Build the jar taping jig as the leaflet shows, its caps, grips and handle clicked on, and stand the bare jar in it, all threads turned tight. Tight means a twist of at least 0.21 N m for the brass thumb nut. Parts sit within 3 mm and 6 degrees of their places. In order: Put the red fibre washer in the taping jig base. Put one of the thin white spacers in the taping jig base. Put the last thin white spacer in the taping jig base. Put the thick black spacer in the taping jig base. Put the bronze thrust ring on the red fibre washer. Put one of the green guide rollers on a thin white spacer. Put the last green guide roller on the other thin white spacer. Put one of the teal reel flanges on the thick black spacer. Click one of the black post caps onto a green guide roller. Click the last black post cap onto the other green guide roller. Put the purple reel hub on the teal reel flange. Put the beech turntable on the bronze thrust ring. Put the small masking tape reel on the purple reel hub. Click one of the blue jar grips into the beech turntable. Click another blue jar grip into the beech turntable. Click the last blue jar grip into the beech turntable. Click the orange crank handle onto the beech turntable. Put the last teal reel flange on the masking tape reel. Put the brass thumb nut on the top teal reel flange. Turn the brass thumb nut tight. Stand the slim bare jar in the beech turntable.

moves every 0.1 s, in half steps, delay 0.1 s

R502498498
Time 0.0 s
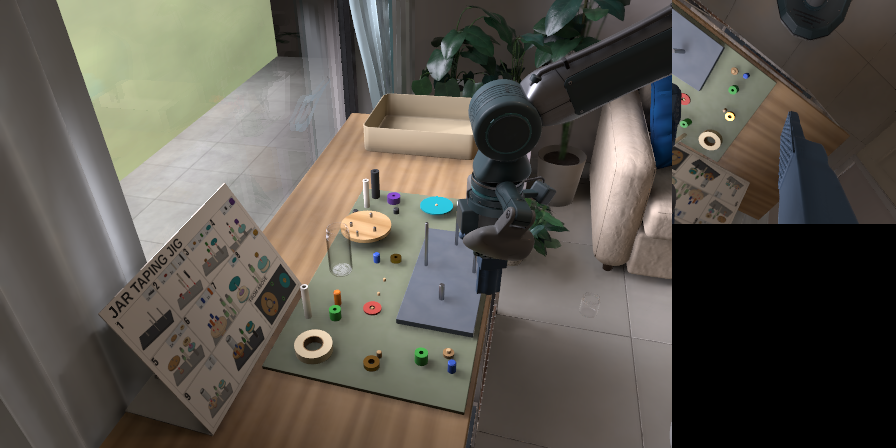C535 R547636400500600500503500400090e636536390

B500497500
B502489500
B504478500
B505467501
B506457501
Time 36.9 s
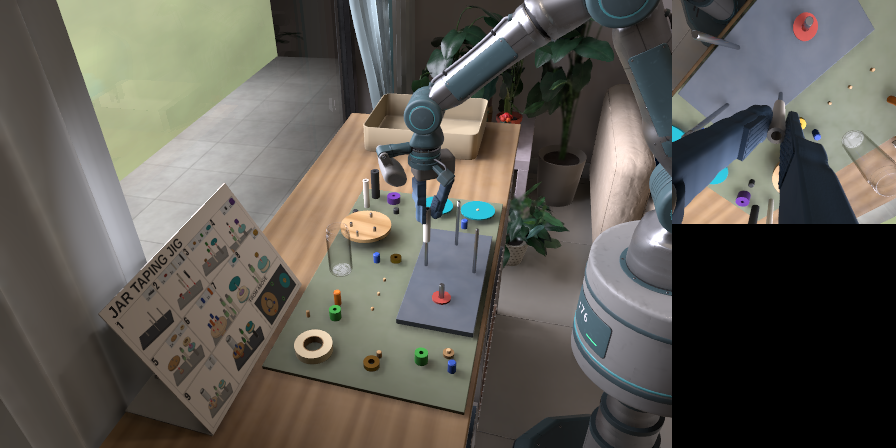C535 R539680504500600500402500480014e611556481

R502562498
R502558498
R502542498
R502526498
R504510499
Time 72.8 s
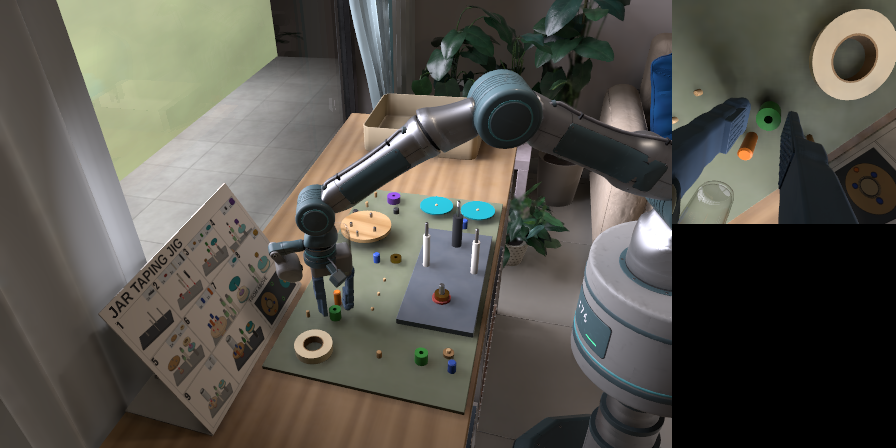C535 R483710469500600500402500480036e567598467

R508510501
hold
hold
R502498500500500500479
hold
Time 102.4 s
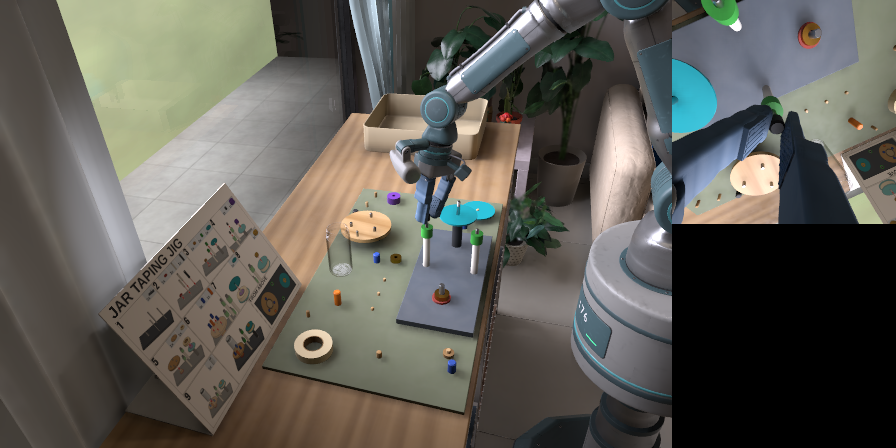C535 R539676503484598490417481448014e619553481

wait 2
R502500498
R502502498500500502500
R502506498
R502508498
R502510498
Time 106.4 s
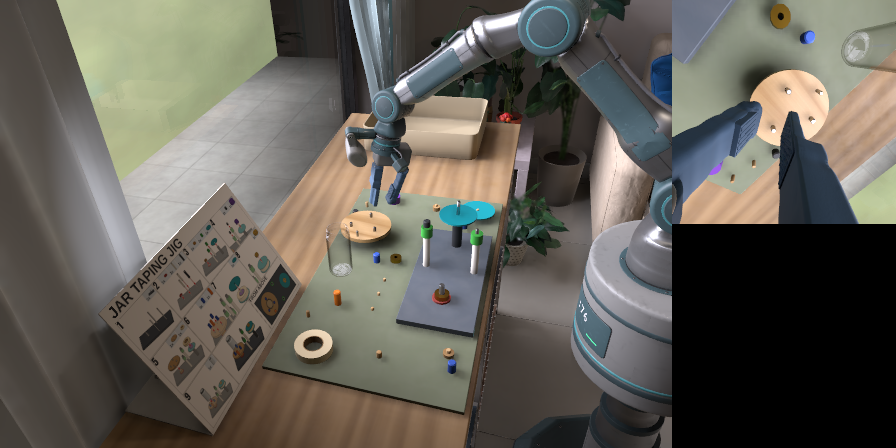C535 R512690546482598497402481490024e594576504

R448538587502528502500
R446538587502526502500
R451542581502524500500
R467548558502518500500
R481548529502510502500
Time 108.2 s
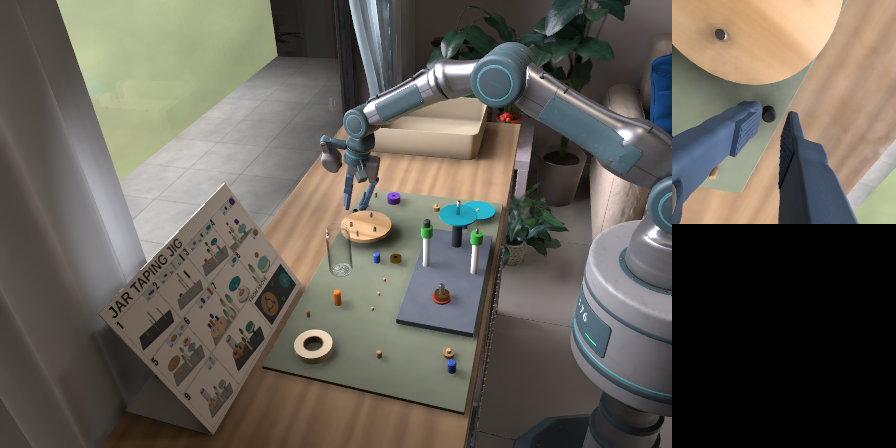C535 R498707569481598502403481514024e581602518

hold
R504512499
R507524497
R509526497
R509516497
R507506497
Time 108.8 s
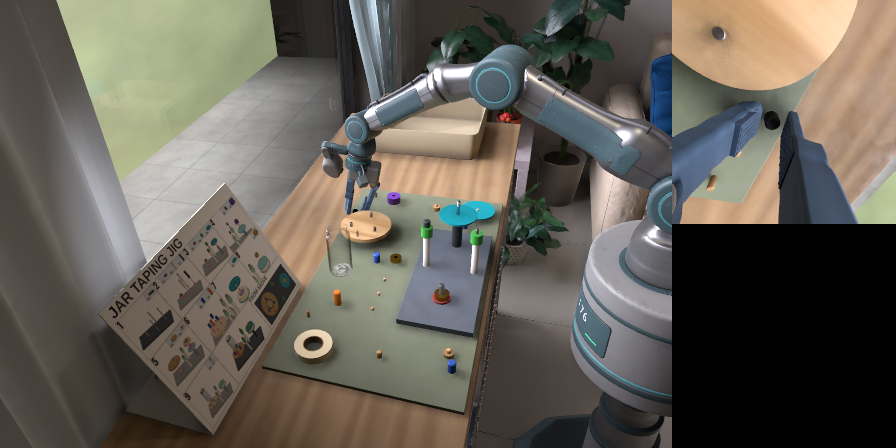C535 R499712569481598502403481514024e581603519

hold
R502496498
R502496498502500500483
hold
hold
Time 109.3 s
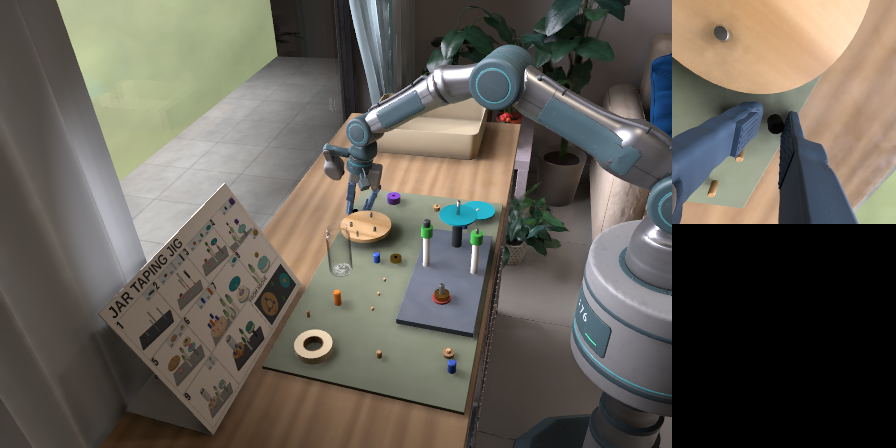C535 R499713569481598503403481514015e581603518

hold
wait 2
R502490498
R502480498
R505464497
R507448493
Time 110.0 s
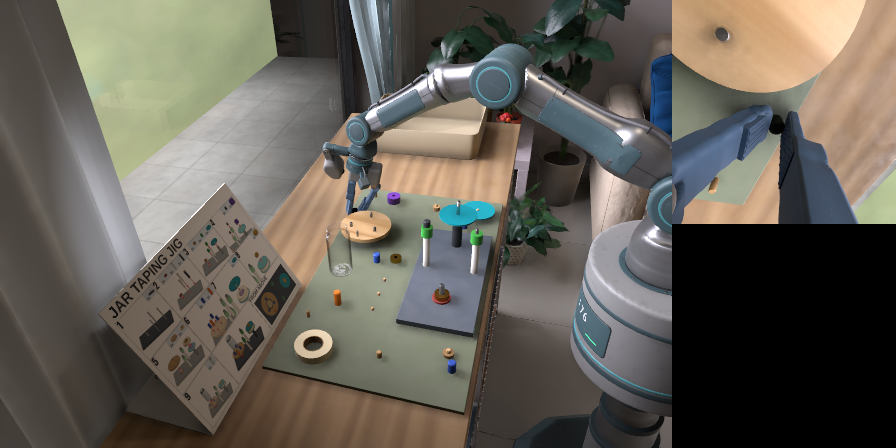C535 R499710569481598503403481514014e582601518

R520438477500494500500
R539434456500488500500
R557440436498484500500
R566450425498480498500
R569462422498480498500
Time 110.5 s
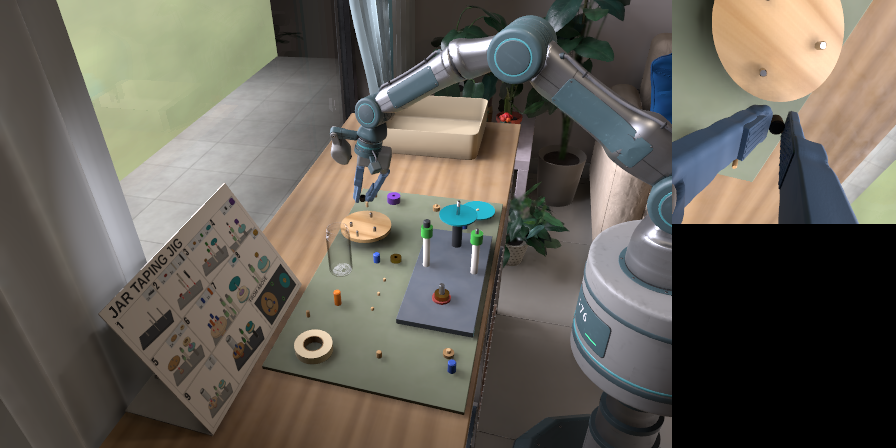C535 R507696560480598502402480507014e589586512

R569464420498480498500
R571464420498478498500
R571462420498478498500
R569464420498478500500
R569464420498478498500
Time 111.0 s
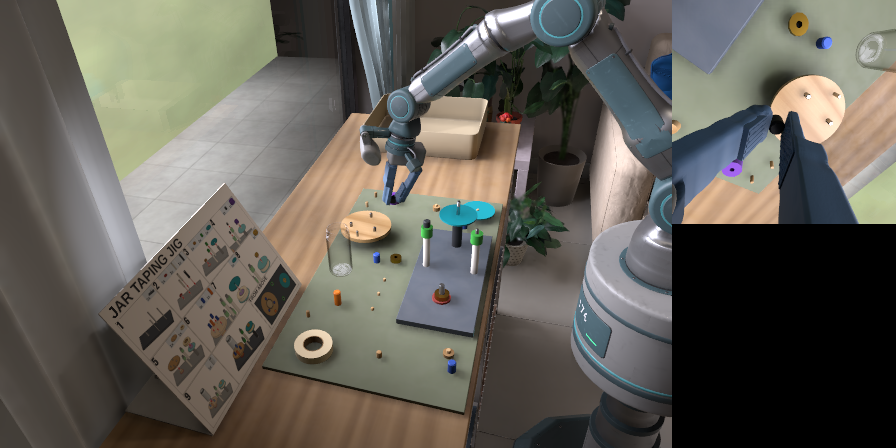C535 R527685537481598498403480486014e606563497

R571464420498480498500
R571464420498480498500
R571464420498478498500
R571462420498478498500
R569462420498478500500
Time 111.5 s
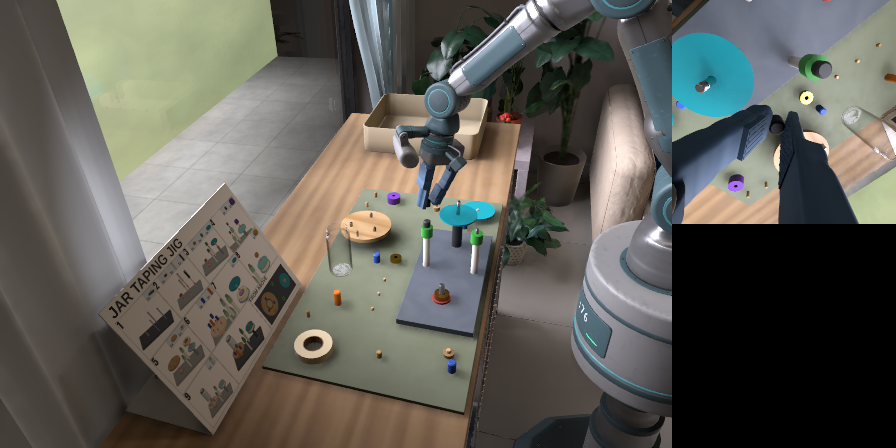C535 R545676516482598494408481467014e624551483

R569464420498478500500
R569472422498480498500
R566482427498482498500
R549502443498484498500
R530528466
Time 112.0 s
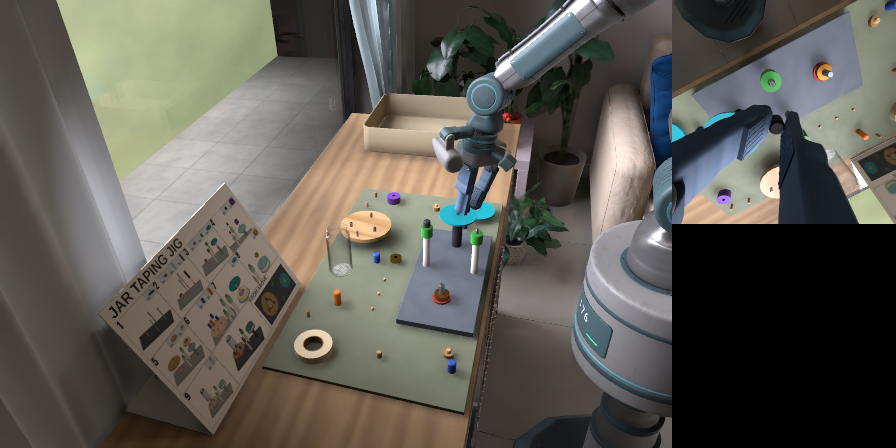C535 R561669498483598491414481452014e640546474

R512538486498496500500
R503526496500498500500
R504510499
hold
hold
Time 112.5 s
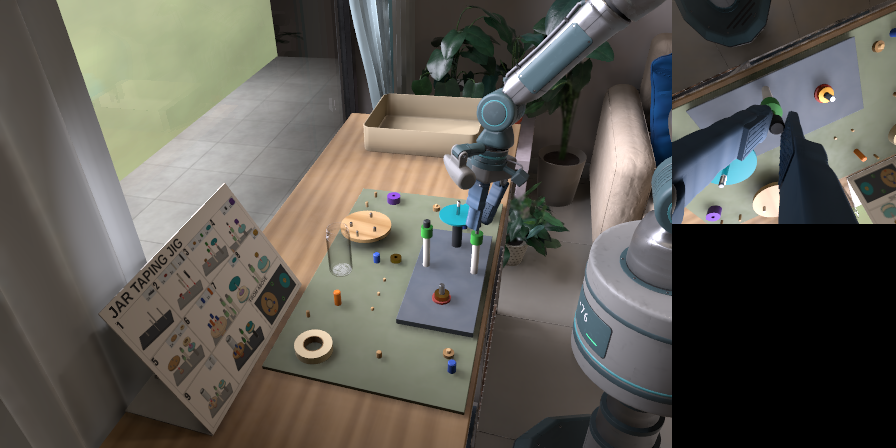C535 R565676493484598490417481448014e638546474

R500498500
R500498500
R502498500500500502500
R504500499
R504504499500500502500
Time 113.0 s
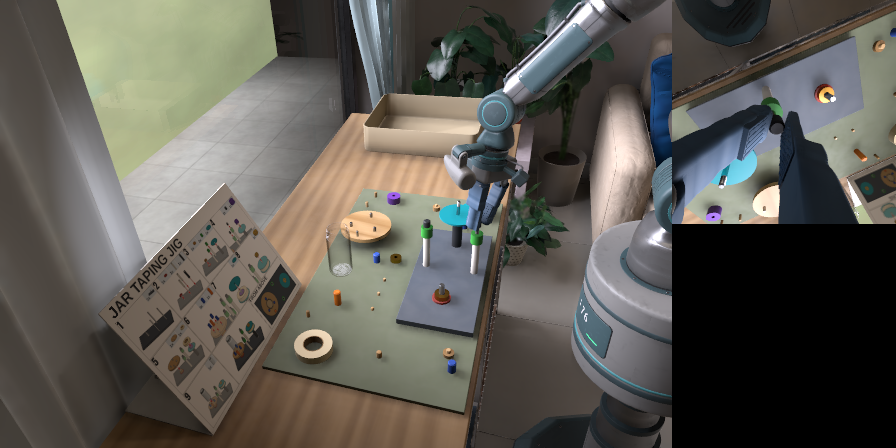C535 R565676493483598490417481448014e639546474

R502508500
R502510500
R502510498
R502508498
hold
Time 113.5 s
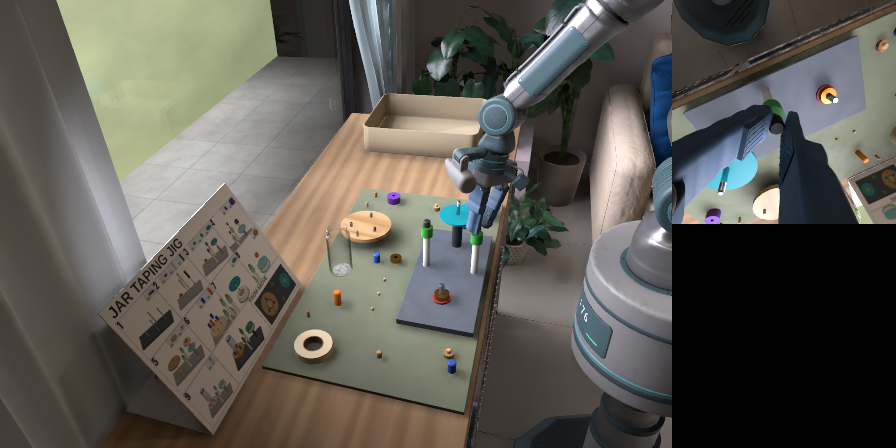C535 R565679493483598490417480448014e636547475

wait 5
R502498500
hold
hold
hold
R502508498
R502516498
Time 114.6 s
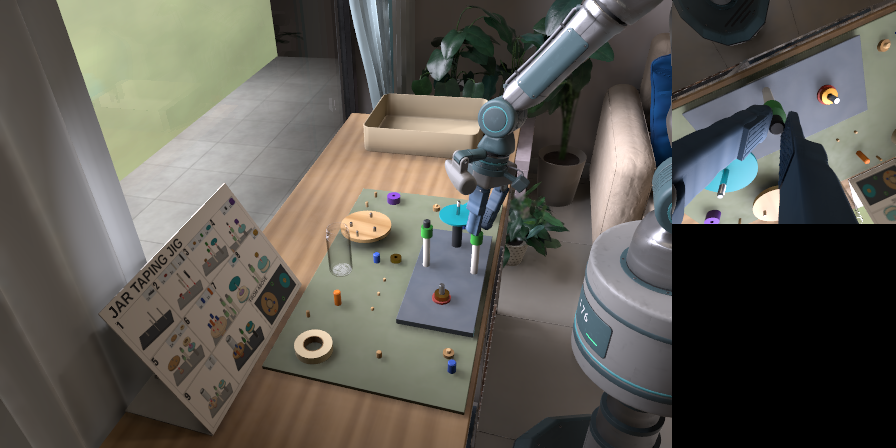C535 R565680494483598490417480448014e636547475

R502512498
R502508500
R502500500
R502492500
hold
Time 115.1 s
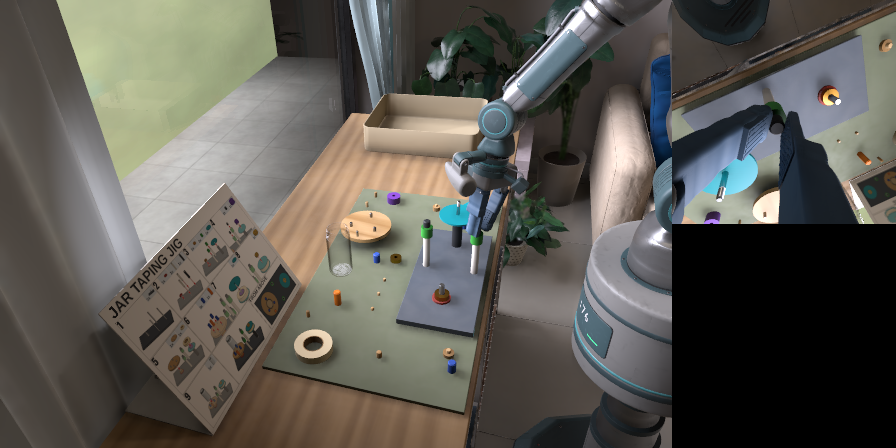C535 R565680494483598490417480448014e635547475

hold
R502494500
R502496500500500502510
R502498500
R502498500500500500500
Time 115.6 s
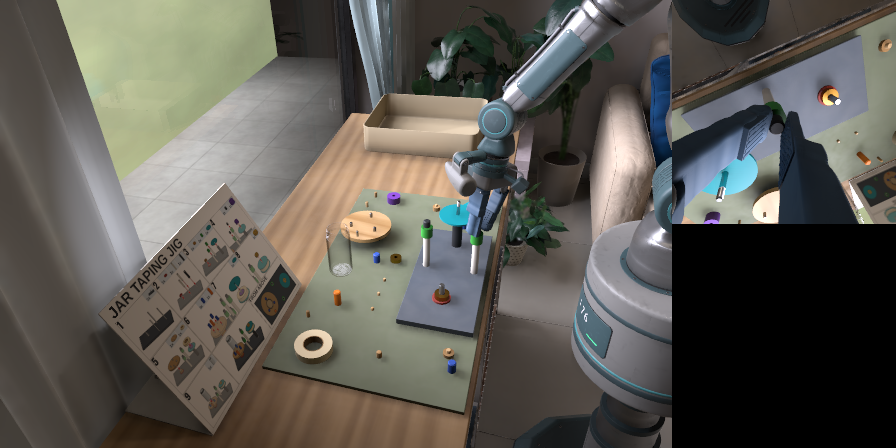C535 R565680494483598489417480448014e636547475

hold
hold
hold
R502496498
R501482496
R499460496500500500523
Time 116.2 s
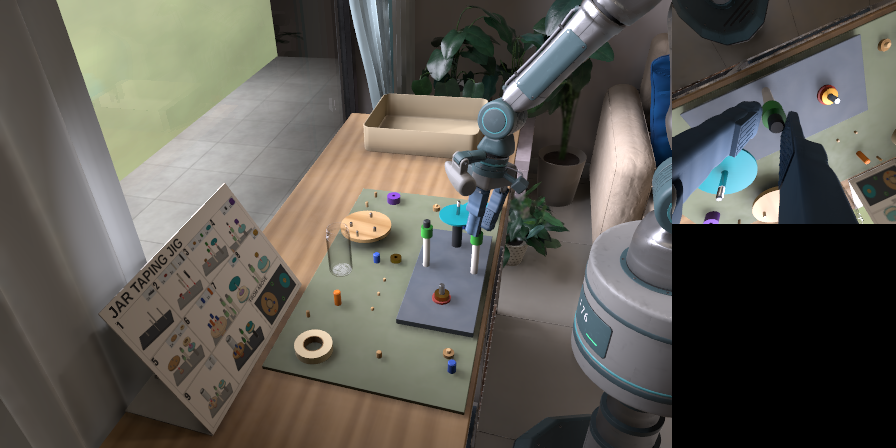C535 R565680494483598489417480448024e636547475

R498434500
R497420508
R485440534500502498500
R472474562501504496500
R461510579501506494500
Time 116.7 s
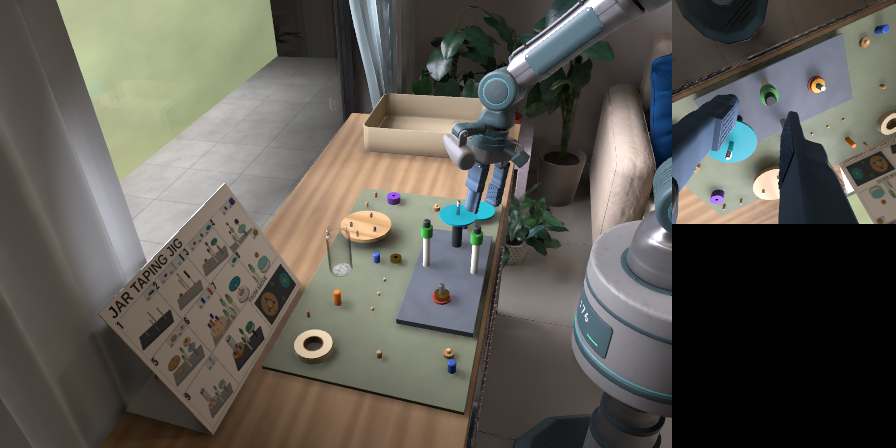C535 R562665498483598490416480449047e641546474

R460530587503504494500
R460538587505504495500
R462538587505506495500
R462536587505506495500
R460536587505506497500
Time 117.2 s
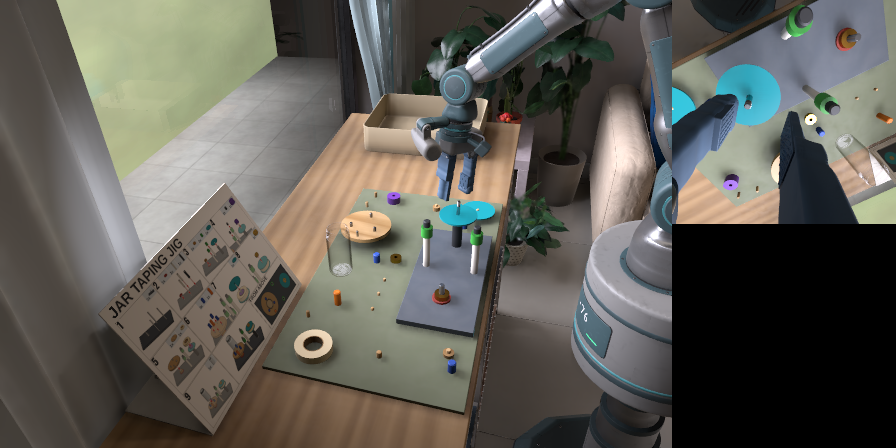C535 R551673522489599492413486453047e622553488

R460538587505506497500
R460538587505506497500
R460538587505506497500
R460536587507506495500
R460536587
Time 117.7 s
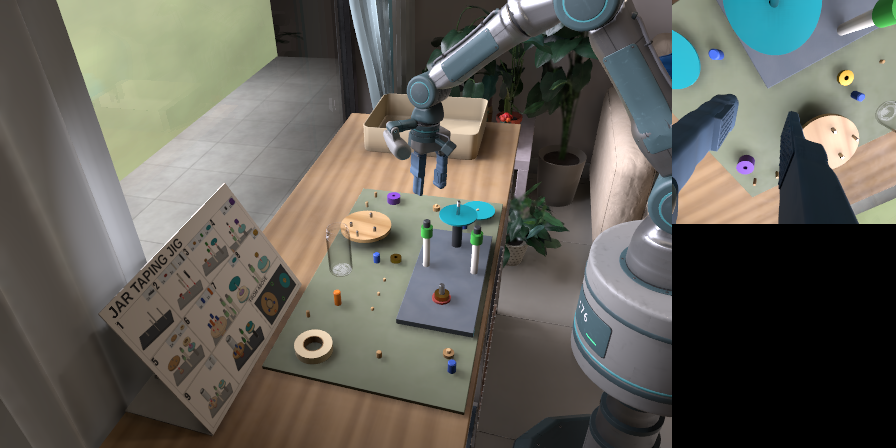C535 R541683544493600494410491457047e609563501

R460538587505504497500
R460538587505506497500
R458538585505506495500
R461540583505506497500
R466544578505504497500
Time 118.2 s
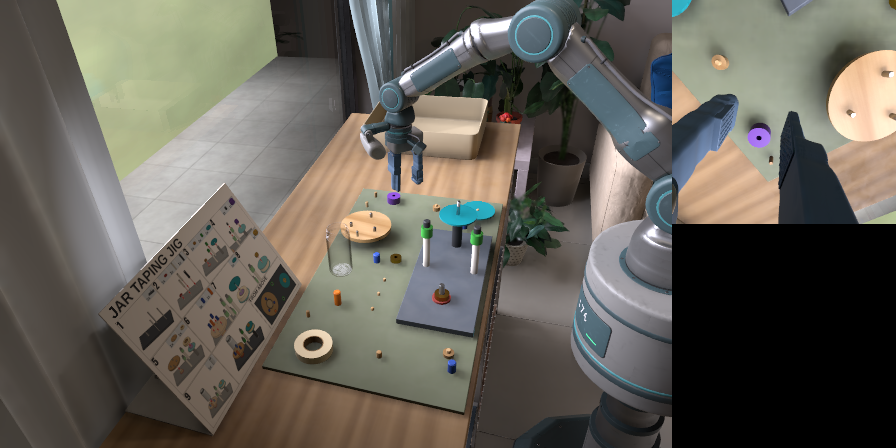C535 R530694567498600498408497461047e596582516

R476544553504502499500
R488544524504502501500
R497530506
R502516500
R502504498
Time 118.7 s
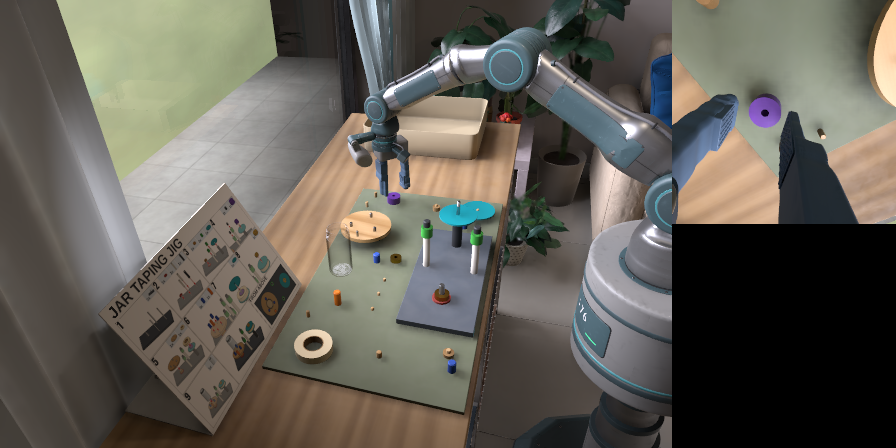C535 R524706580500600500407500463047e589597524

hold
R500496498500500500500
hold
hold
hold
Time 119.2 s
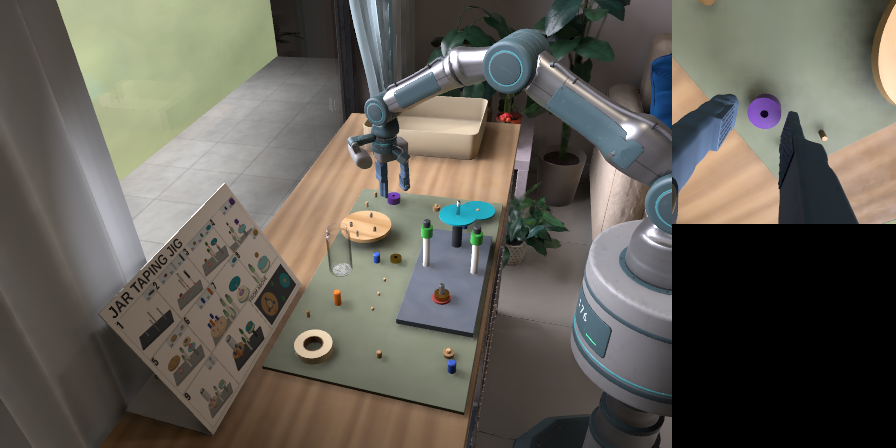C535 R524706580500600500407500463047e589597524

hold
R503496496
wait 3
R504512499
R504526499
R506528499
R508520499
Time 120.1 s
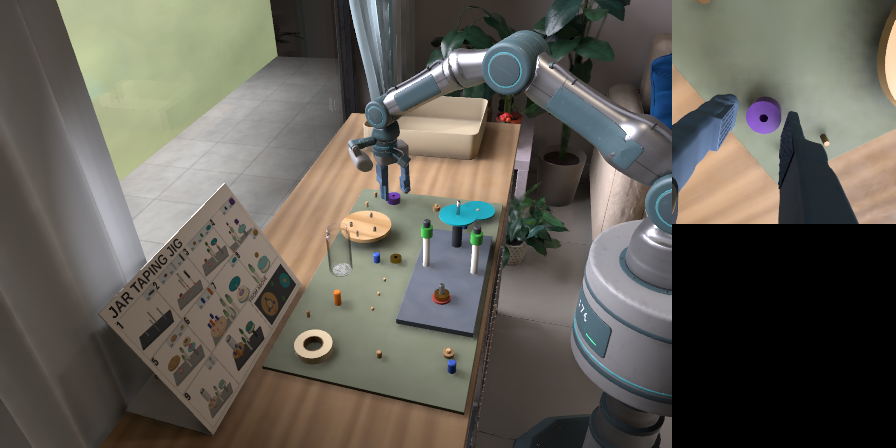C535 R524710580500600500407500463047e588599525

R508508499
hold
hold
R500496498500500500479
hold
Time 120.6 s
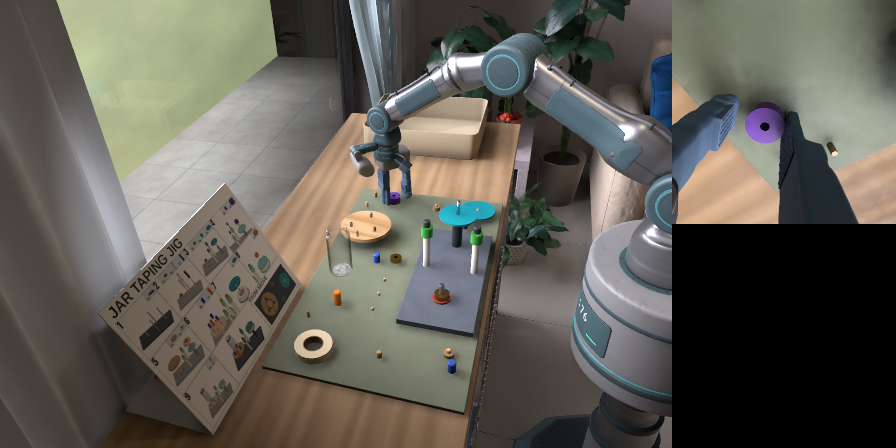C535 R525712580500600500407500463047e588600525

hold
hold
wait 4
R502494498
R502482498
R505466497
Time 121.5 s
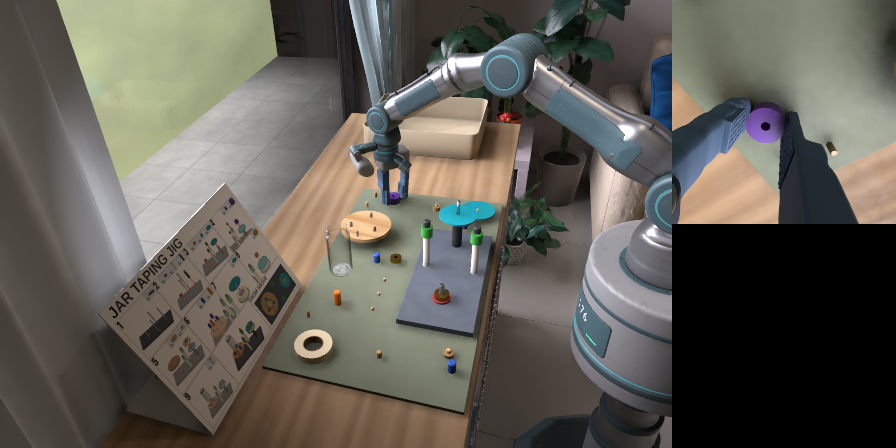C535 R525712580500600499407500463036e588599525

R507456491
R513454482
R525450455
R540446427
R548442412
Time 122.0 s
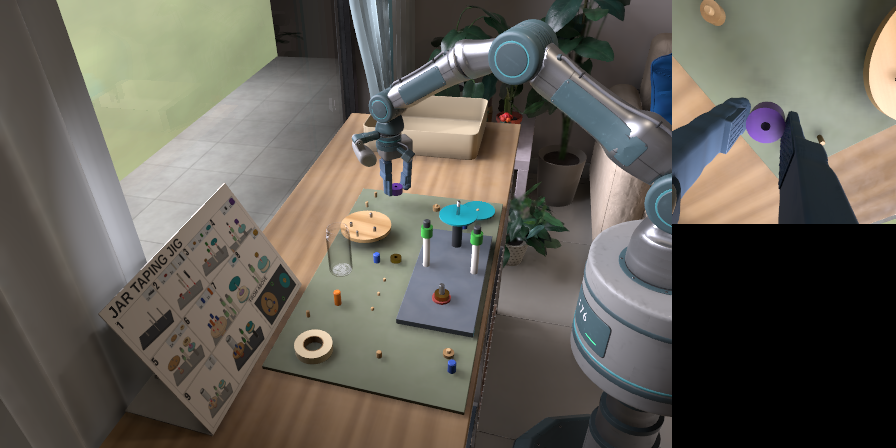C535 R529700574499600500407499463036e594585518

R550444411
R550446413
R550446415
R550444413
R550444413
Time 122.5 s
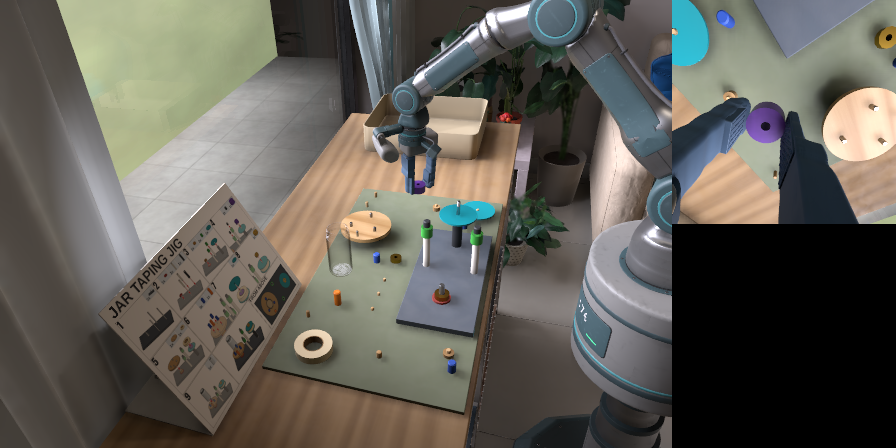C535 R541686550499600500407499463036e607565502

R550444411
R548444412
R548446412
R548454416
R536482437
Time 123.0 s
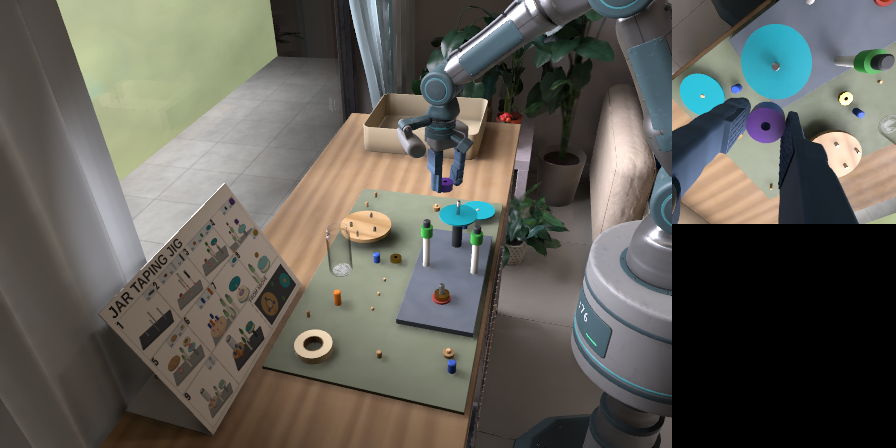C535 R553673529499600501407499463036e620553488

R522512461
R509524483
R503516494
R502506498
hold
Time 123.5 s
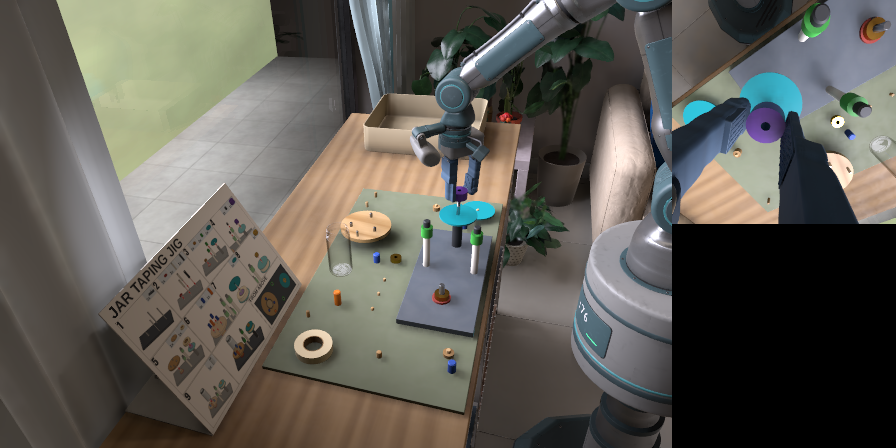C535 R558674520500600500407500463036e624551484

hold
R502498498
R502502498
R502506498500500502500
R500510498
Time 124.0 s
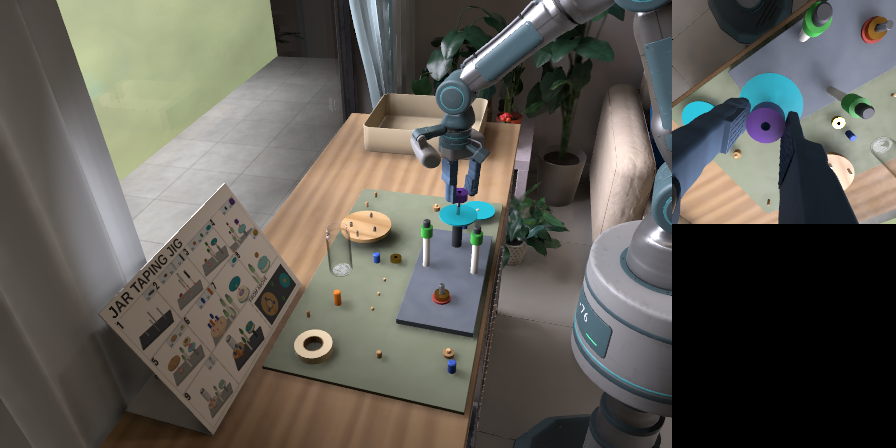C535 R558676520500600499407499463036e624551484

R502514498
R502516498
R502516498
R502516498
R503510496
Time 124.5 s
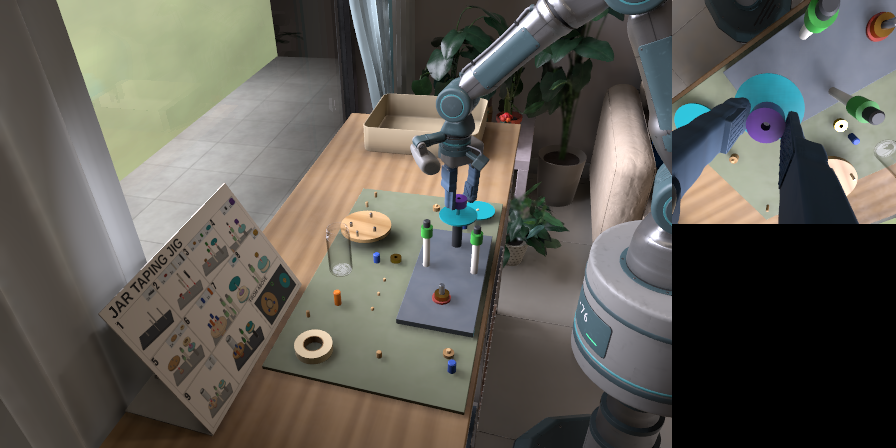C535 R558680520499600499407499463036e621553486

hold
hold
R502496498
R502498498
R502510498
R502520498
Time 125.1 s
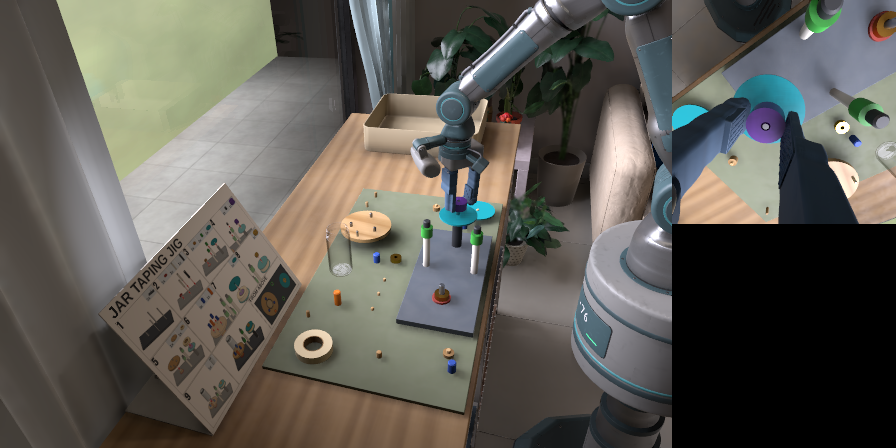C535 R558682520499600499407499463036e620553486

R502520498
R502514498
hold
R502500498500500500511
hold
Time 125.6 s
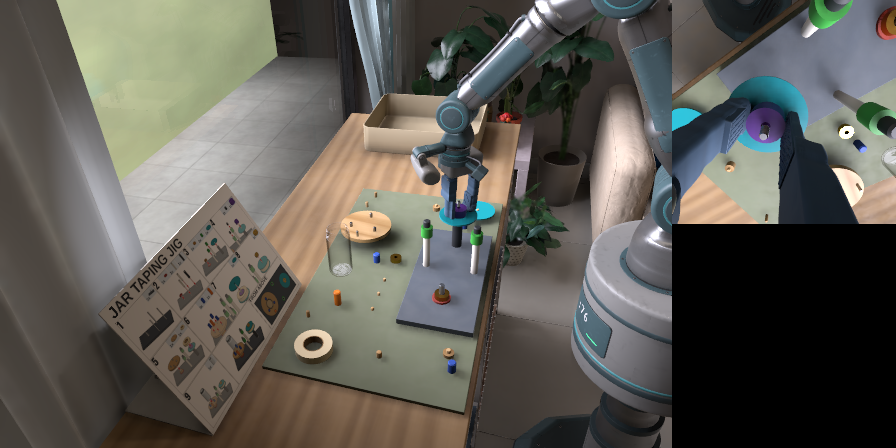C535 R558686520499600499407499463036e618554487

hold
hold
R502494498
R501478496
R497458495500500500494
